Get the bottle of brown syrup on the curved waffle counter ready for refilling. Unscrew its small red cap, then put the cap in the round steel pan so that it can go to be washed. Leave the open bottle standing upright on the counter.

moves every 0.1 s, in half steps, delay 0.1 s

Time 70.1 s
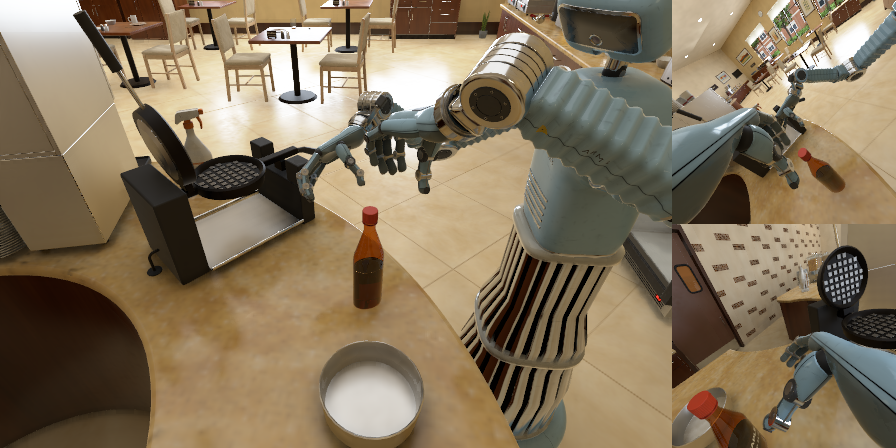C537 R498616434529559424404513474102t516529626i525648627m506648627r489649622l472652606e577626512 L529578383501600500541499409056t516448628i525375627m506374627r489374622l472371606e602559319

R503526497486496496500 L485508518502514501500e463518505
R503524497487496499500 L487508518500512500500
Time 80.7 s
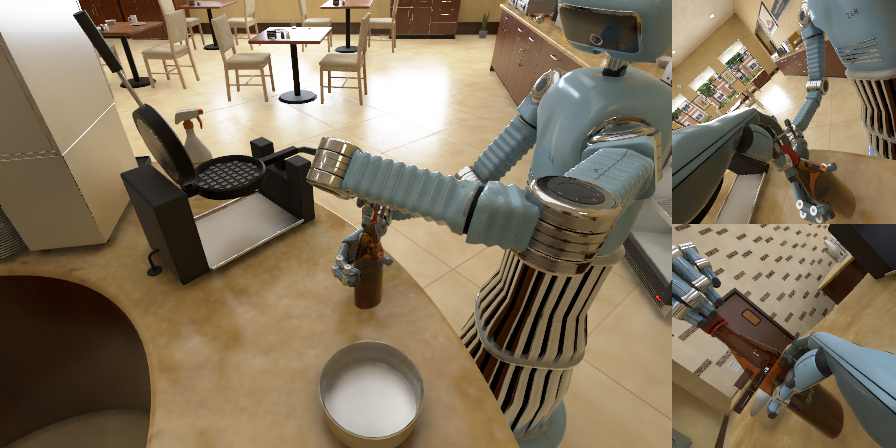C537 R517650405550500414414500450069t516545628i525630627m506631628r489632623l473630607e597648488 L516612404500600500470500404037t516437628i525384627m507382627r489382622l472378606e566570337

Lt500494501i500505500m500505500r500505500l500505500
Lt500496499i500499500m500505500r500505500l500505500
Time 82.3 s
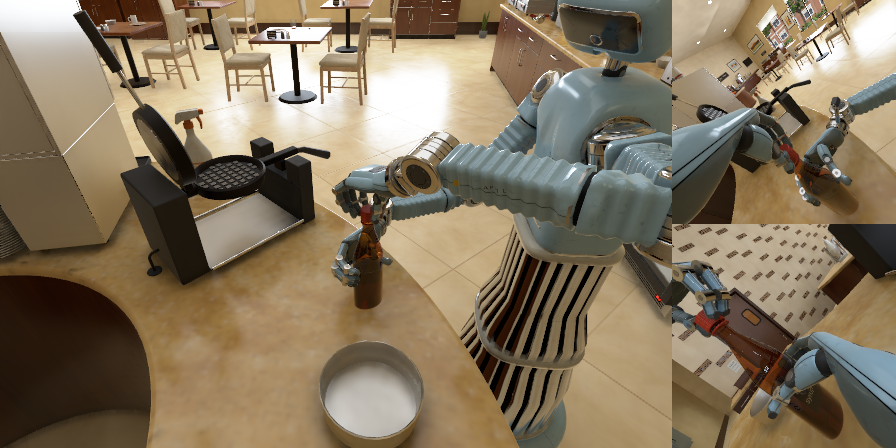C537 R517650405551500414414500449069t516545628i525630627m506631628r489632623l472630607e597648488 L516612404500600500564500423023t516426627i526387627m507386627r489393622l473390606e592557323

L502500501498442499500
L501500503498436499500
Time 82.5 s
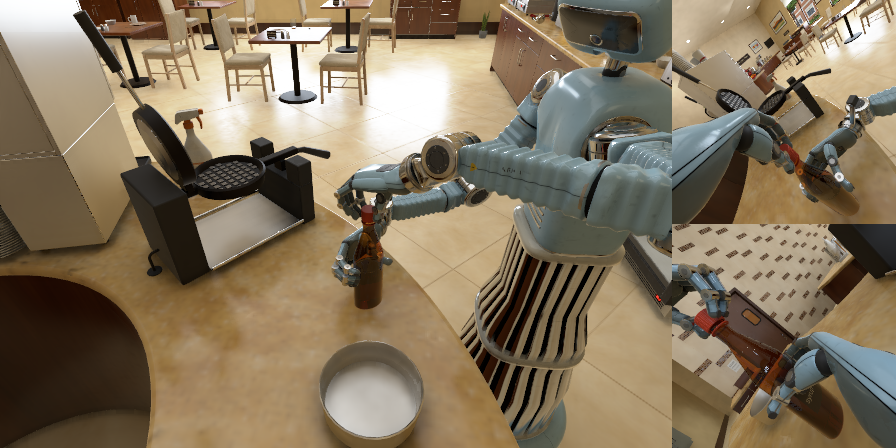C537 R517650405551500414414500449069t516545628i525630627m506631628r489632623l472630607e597648488 L517612404500600500579500439023t516426627i526387627m507386627r489393622l473390606e592556323

L500500504500430500500
L498500504500422500500e418506540
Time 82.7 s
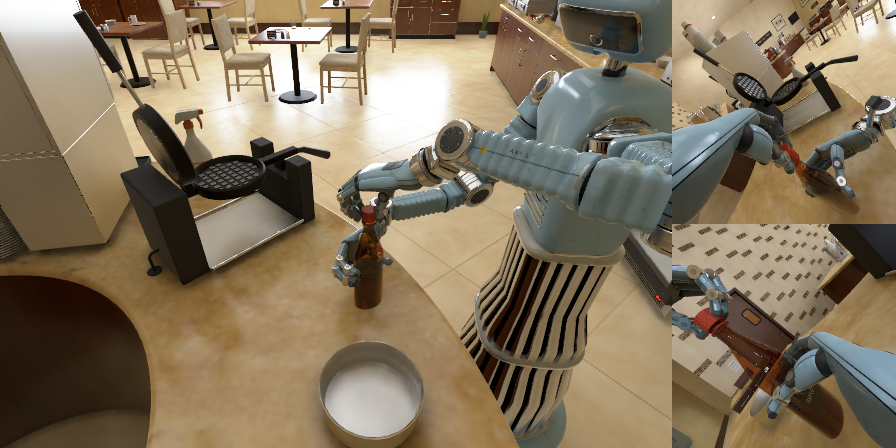C537 R517650405551500414414500449069t516545628i525630627m506631628r489632623l472630607e597648488 L517612405500600500592500461023t516426627i526387627m507386627r489393622l473390606e587557325

L497498503498414499500
L497498503498408499500
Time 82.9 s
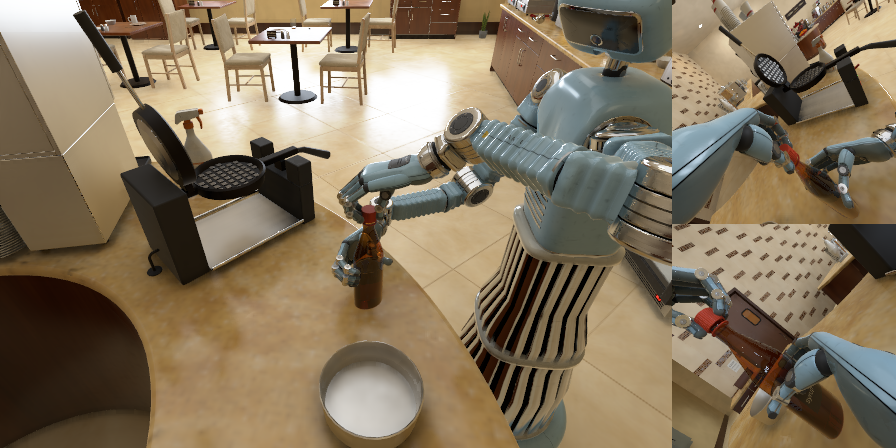C537 R517650405551500414414500449069t516545628i525631627m506631628r489632623l472630607e597648488 L517612405500600501600500491023t516426627i526387627m507386627r489393622l473390606e576558331

L498498504499406497500e380500614
L500500504497414497500e408470621
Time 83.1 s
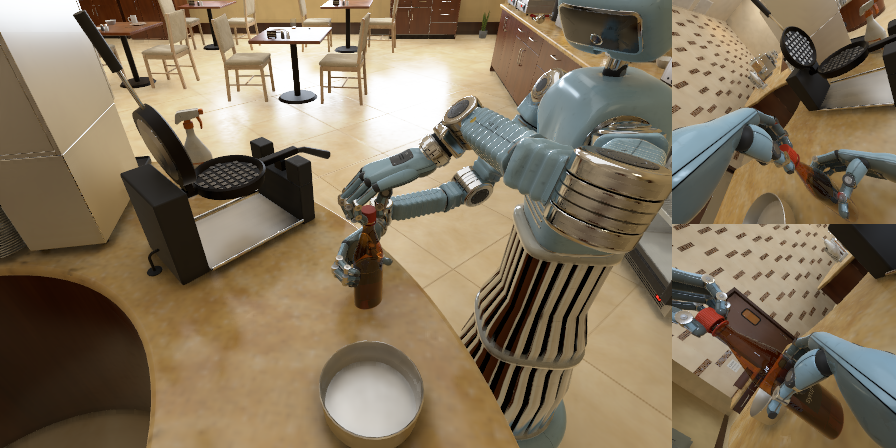C537 R517650405551500414414500449069t516545628i525631627m506631628r489632623l472630607e597649488 L516612405499600502596500527023t516426627i526388627m507387627r489393622l473390606e563559343

L501500503496428498500e441454605
Rt499517500r501496500l499499500 L502496501496448498500e469456574
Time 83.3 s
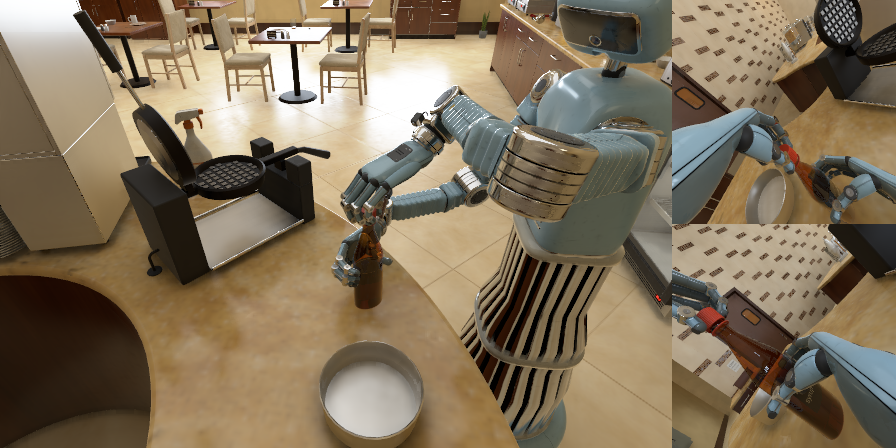C537 R517650405551500414414500449069t516545628i525631627m506631628r489632623l472630607e597649488 L516611406499600501583500555022t516426627i526388627m507387627r489393622l473390606e556554355

L501492498
L500490500499494497500e502480510
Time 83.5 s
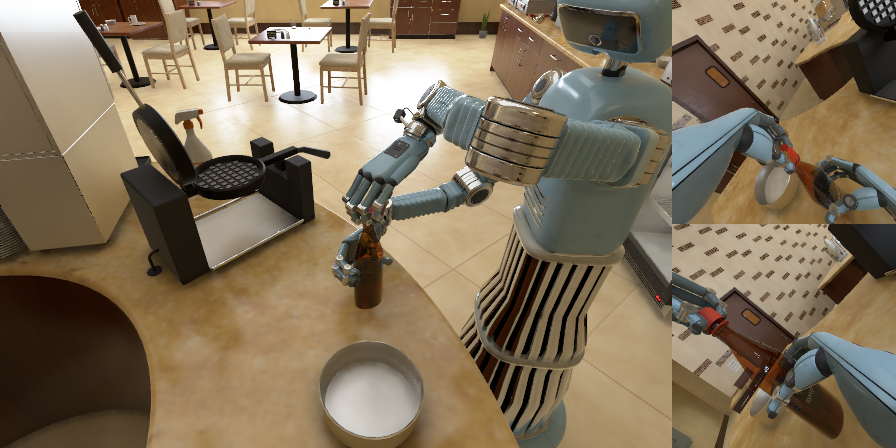C537 R517650405551500414414500449069t516545628i525631627m506631628r489632623l472630607e597648488 L516611406499600500573500568022t516426627i526388627m507387627r489393622l473390606e555551359

Lt504483495
Rl500498501
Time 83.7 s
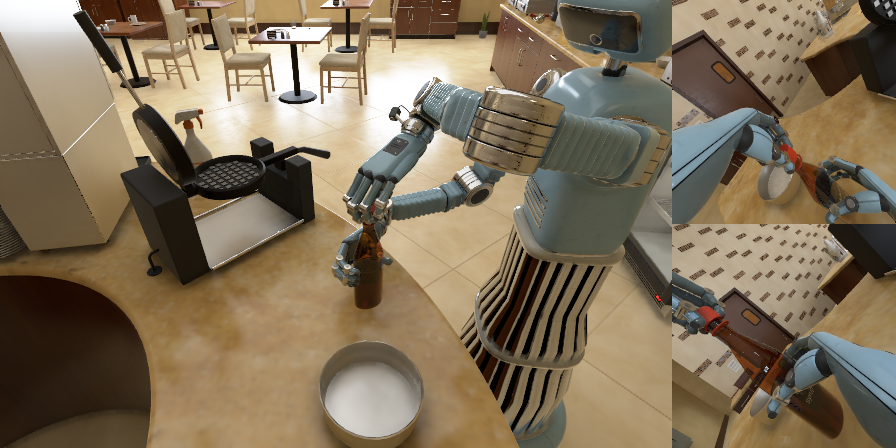C537 R517650405551500414414500449069t516546628i525631627m506631628r489632623l472630607e597649488 L516610406500600500572500569022t516426627i526388627m507387627r489393622l473390606e555549360

L500500500
hold
